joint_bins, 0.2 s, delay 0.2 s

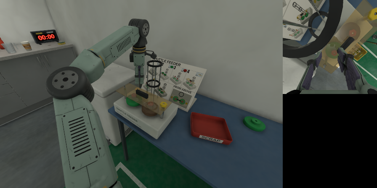R joints -18 114 80 69 72 105 54, 780 -196 207, 4 -2 -100, -94 33 -5, 48. Torso joints 619. Base. Camera 239 -28 514, 76 -25 -59, -31 -95 0

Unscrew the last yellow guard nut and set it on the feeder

117 122 114 156 125 133 186 102 128 128 128 128
